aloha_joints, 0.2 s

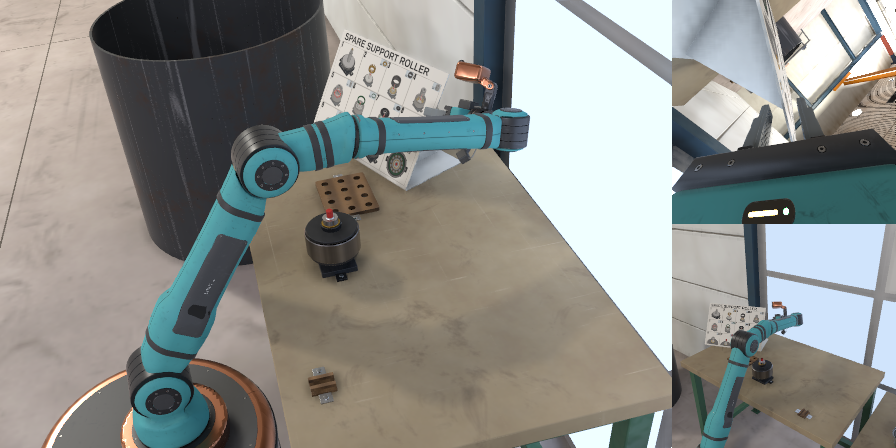R joints -6 29 73 76 110 -76, 823 291 179, -49 86 -15, -79 -36 50, 36. Base. Camera 344 -1288 1063, 11 80 -59, 98 -20 -10
[-0.113, 0.504, 1.278, 1.326, 1.925, -1.331, 0.32, 0.000, 0.000, 0.000]

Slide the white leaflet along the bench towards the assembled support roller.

[-0.137, 0.488, 1.309, 1.327, 1.899, -1.340, 0.11, 0.000, 0.000, 0.000]
